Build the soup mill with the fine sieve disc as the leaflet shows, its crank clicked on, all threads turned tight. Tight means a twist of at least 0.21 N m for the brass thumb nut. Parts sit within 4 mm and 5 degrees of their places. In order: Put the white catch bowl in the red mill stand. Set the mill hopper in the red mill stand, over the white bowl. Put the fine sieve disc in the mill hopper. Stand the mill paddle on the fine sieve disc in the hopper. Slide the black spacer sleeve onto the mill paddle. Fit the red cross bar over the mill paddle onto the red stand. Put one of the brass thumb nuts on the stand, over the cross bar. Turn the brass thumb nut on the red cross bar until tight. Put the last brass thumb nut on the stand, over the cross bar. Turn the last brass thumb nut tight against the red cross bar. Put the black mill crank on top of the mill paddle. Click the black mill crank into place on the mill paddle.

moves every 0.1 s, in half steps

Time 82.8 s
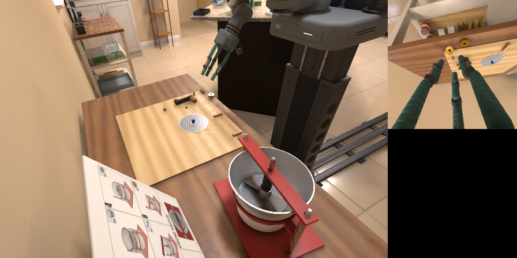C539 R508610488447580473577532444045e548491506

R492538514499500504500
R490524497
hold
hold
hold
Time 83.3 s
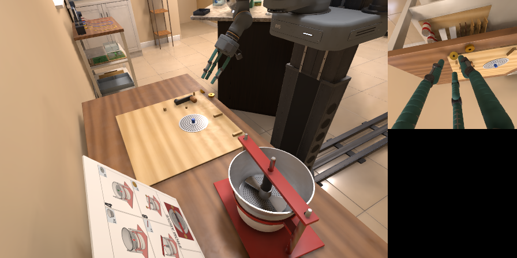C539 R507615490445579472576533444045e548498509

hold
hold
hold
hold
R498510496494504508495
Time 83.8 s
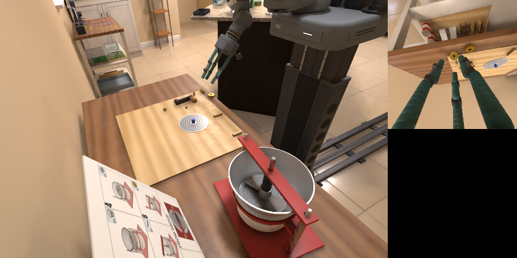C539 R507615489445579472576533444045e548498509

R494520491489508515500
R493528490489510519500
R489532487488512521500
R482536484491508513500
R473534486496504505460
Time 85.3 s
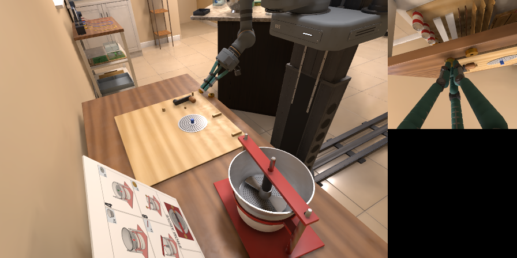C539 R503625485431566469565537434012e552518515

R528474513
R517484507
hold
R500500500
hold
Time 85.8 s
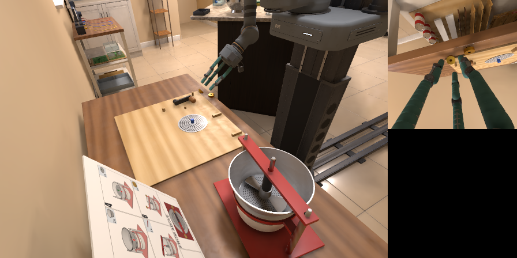C539 R506622487431566469565537434045e556514516

hold
hold
hold
R485508497504498495494
R469518495505496494500
R469524492504498495500
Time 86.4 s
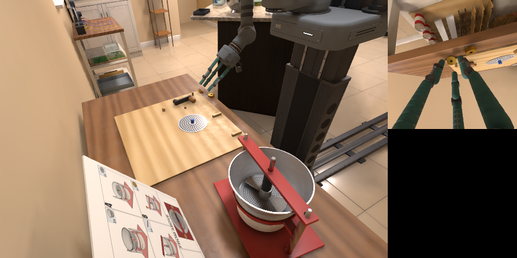C539 R503623486434568469567537436039e551514514

R477522494
R485516494
R491512496
R495508496
hold
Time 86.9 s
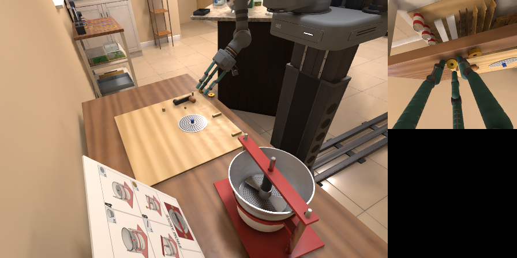C539 R499627485434569470568536436039e546517513

hold
hold
hold
R494508498500500500490
hold
hold
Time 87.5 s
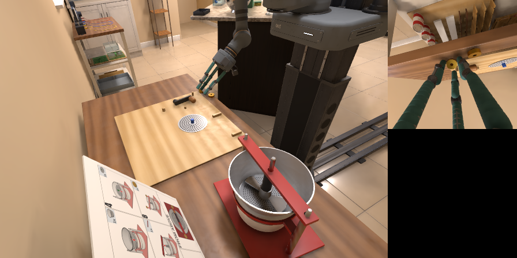C539 R499627485435569469568536436032e546517513

hold
hold
hold
R497504500500500500490
R497504500500500500490
R497504500500502500490
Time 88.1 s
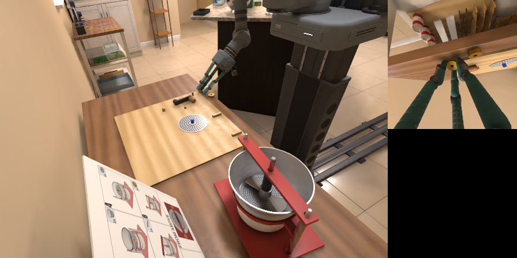C539 R499627485435569469568536436028e546517513

hold
hold
hold
hold
hold
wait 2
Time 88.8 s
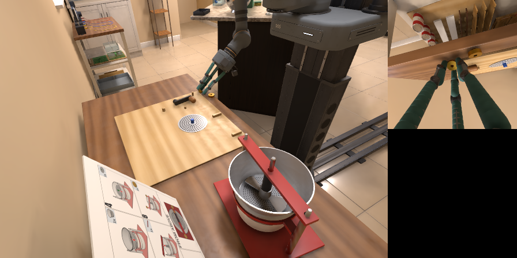C539 R499627485434569470568536436027e546518513

R498474499503498500500
R498446496504496501500
R496438482513488499500
R492444467521480498500
R488456445524476498500
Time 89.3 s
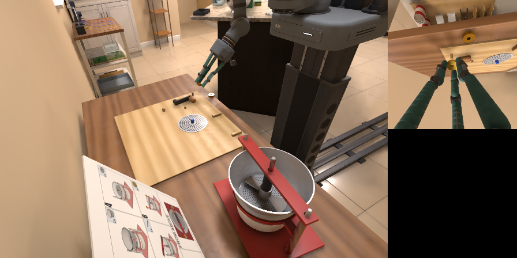C539 R497614480439574472575542448027e543503505

R484468427524476498500
R485476425524476498500
R490478429525474496500
R495478429524474498500
R498478424522474496500
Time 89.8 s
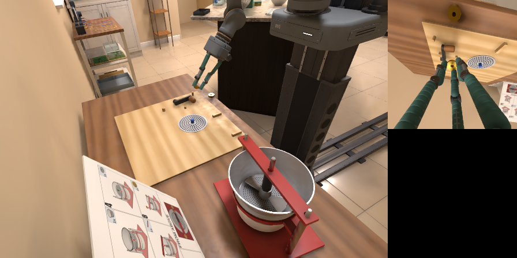C539 R494608459447582476585548478027e535489479

R501478417521472495500
R503476411522472494500
R507474409521472495500
R511472404521472495500e521460386
R512470402519472494500e531464389
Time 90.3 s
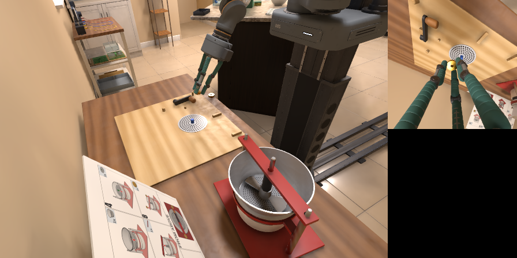C539 R496600434458589481589545512027e536478448

R515470402517472493500
R517472406516472495500
R515472407516470495500
R518472407515470493500
R521474406515472493500
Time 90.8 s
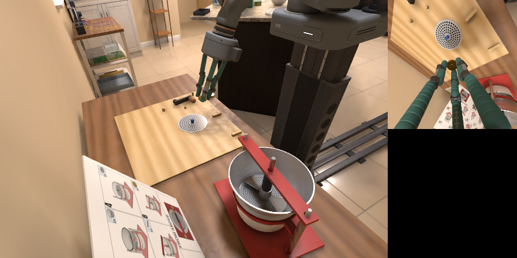C539 R501592408468594486583535543027e545468423

R519476413512474494500
R520476418510474493500
R518480431507476493500
R514486446506480495500
R514488453505484494500
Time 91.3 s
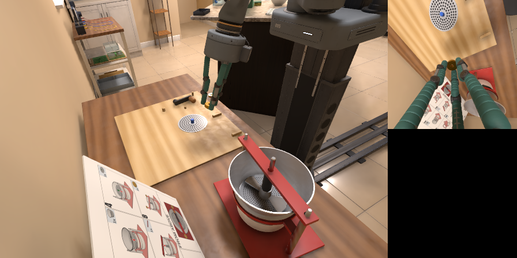C539 R506586389476596490574525563027e546462408

R513486455505484494500
R515488456506482495500
R517488456506482495500e491494491
R519488454505480494500e497498493
R524486450505478494500
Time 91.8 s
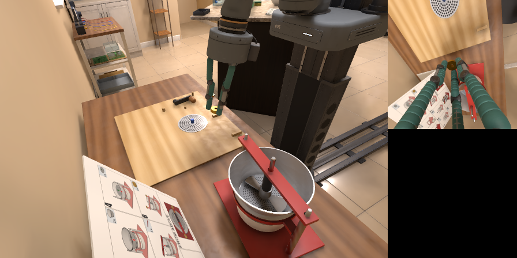C539 R510582377482598493563517576027e544459403

R528484441506474492500
R534482433508470489500
R535480434509466487500
R537480438507466487500
R545482434505468489500
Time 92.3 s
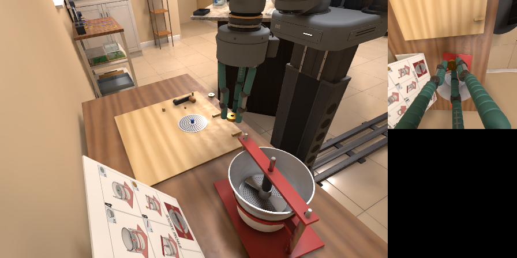C539 R519577359494600498540505592027e546461397

R547488435505470489500
R532500456503476492500
R514510481502484494500
hold
R499502502498498499500
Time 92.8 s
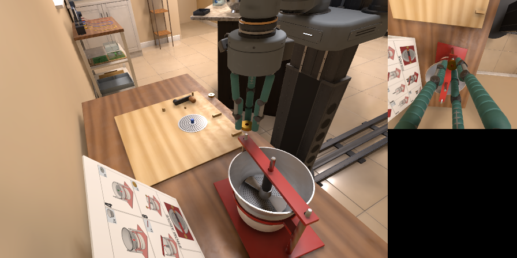C539 R525577351500600500525500597027e547465390

hold
hold
hold
hold
hold
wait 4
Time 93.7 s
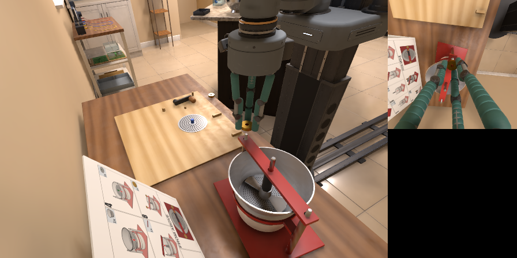C539 R525578352500600500524500597027e547465391

R500514500
R500526500
R500526500
R500518500
R500518500
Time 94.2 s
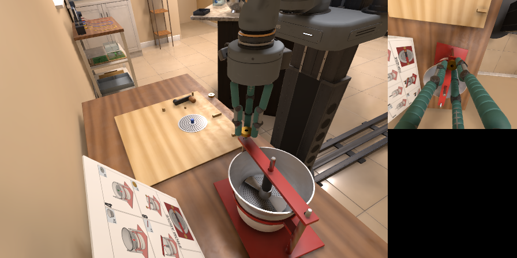C539 R525583352500600500524500597027e546467389

R500522500
R500514500
hold
hold
R497508500500546500506
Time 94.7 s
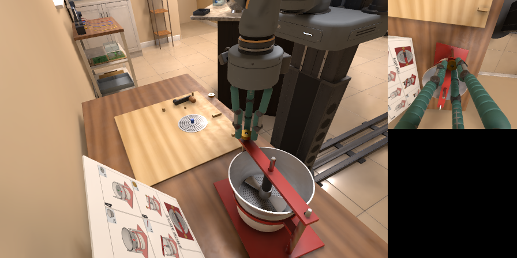C539 R525585352500600500524500597027e545469388

R497508500501592498500
R497508500501608498500
R497508500501608498500
R497508500501608498500
R497508500501608498500
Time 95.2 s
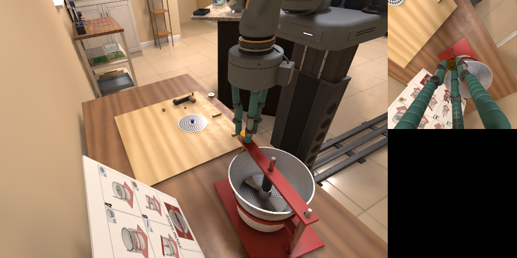C539 R525585351500600500593500537028e547468386

R497508500501608498500
R497508500501610498500
R497508500501610498500
R496508502500608500500
R496508502500608500500
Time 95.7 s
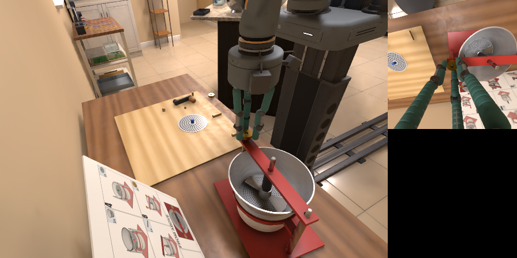C539 R525585351500600500580500440028e549469385

R496508502500610497500
R496506502500610497500
R496506502501608498500
R499506502500608500500e516510495
R499506502500610500500
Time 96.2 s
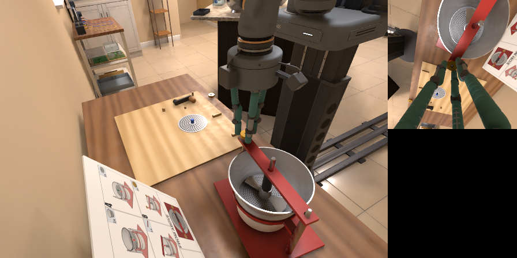C539 R525585351500600499490499401028e551470385

R499506502501610498500
R499506502501610498500
R499506502501608498500
R499506502501608498500
R499506502501608498500
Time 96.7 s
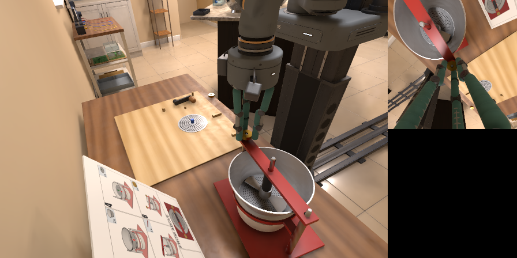C539 R525585351500600499410499457028e554471385

R499506502501610498500
R500506500501610498500
R500506500501594498510
R500506500500516500508
R498504499500434500500
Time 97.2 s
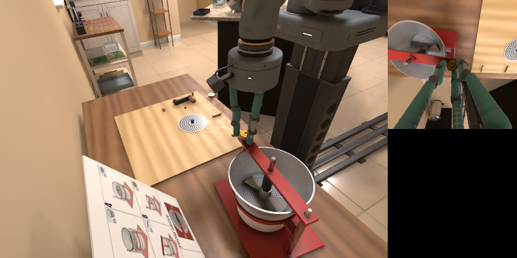C539 R525586352500600500404500528035e555473384

R497500500500398500500
R499500502499392502500
R502500501499390502500
R503500500500390500500
R500500500500390500500
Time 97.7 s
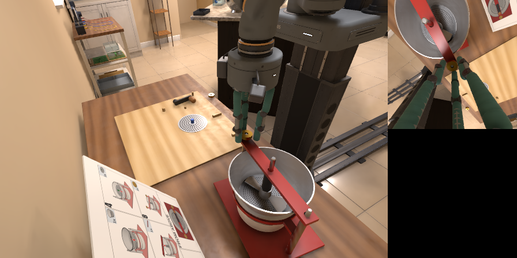C539 R525586351500600500426500433036e553471384

R497500500499390502500
R500500500499392502500
R502500501500390500500
R500500500500390500500
R498502499500390500500
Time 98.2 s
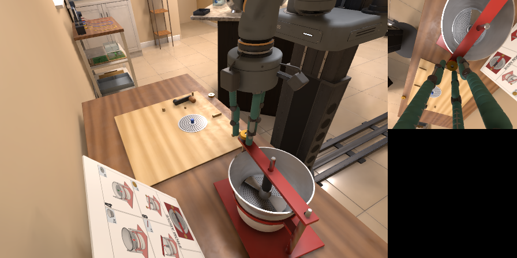C539 R525586352500600500521500402036e550470385

R500502500500392500500
R502500501500392500500
R500500500499390502500
R500500500499390502500
R500500500500390500500
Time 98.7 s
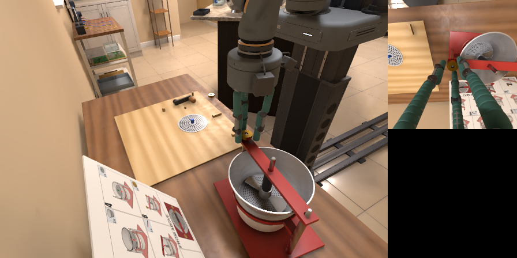C539 R525586352500600500595500469036e548469386

R500500500500392500500
R500500500500392500500
R500500500500390500500
R500500500499390502500e498500499
R500500500499390502500
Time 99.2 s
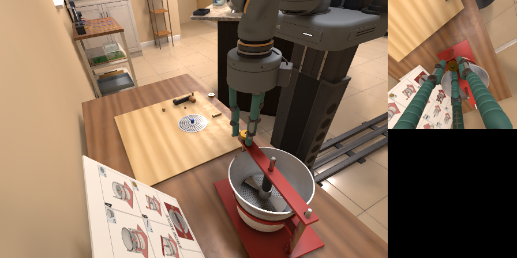C539 R525586352500600500575500567036e546469386

R501500498500392500500
R499502502500390500500
R497502500499390502500
R500500500499406502489
R501500498500484500500
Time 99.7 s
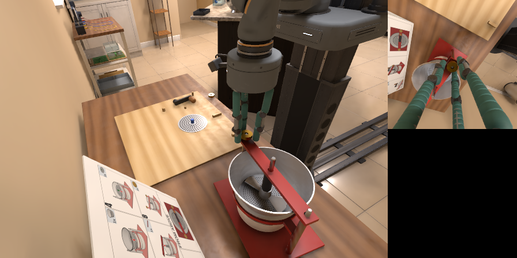C539 R525586352500600500484500599036e544469388

R500500500501566498500
R500500500501604498500
R499500502500612500500
R499500502500610500500
R499500502501610498496
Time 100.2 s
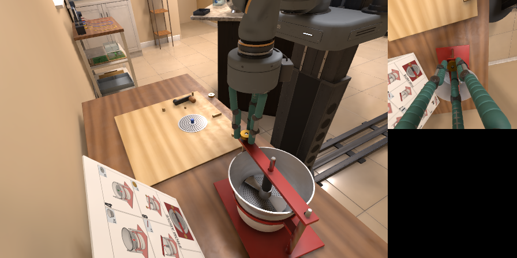C539 R525586351500600500564501577028e546469387

R499500502501610498500
R500500500501610498500
R500500500500610500500
R500500500500610500500
R498500499498608499500
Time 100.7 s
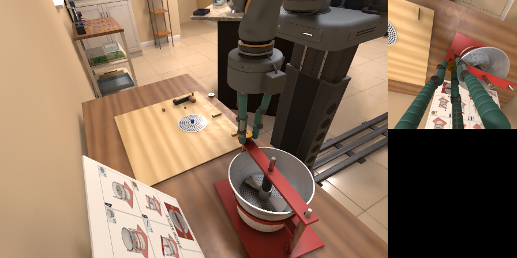C539 R525586352500600500598500482027e547469385

R498500499498608499500
R498500499498610499500
R498498499500610500500e515504496
R498498499501610498500
R498498499498610499500
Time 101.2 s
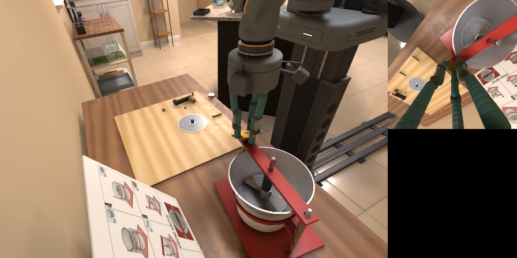C539 R525586352500600500535500406027e550470384

R497498500498610499500
R497498500500608500500
R497498500500610500500
R497498500500610500500
R497498500500608500500
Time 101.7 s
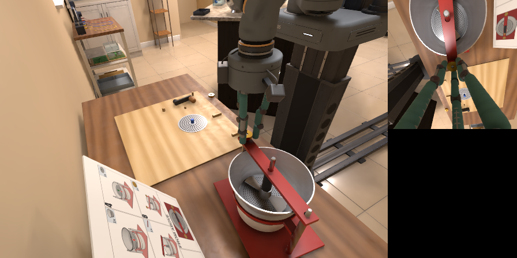C539 R525586351500600500436500423027e552471384

R497498500500608500500
R497498500501610498500
R497498500501610498500
R496498502500610500500
R496498502500604500500
